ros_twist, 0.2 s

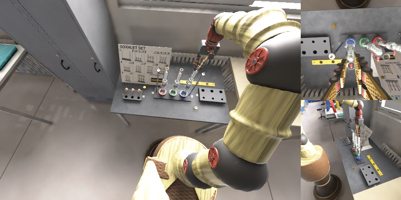R 618 60 1138, 0 0 -100, -19 98 0, 19. Base. Camera 35 210 1736, 40 12 -91, 29 -96 0

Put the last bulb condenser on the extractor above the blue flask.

twist: {linear: {x: 0.001, y: 0.000, z: -0.013}, angular: {x: 0.00, y: 0.00, z: 0.00}}
gripper: {position: 0.014}
cmd_vel: {linear: {x: 0.000, y: 0.000}, angular: {z: 0.00}}
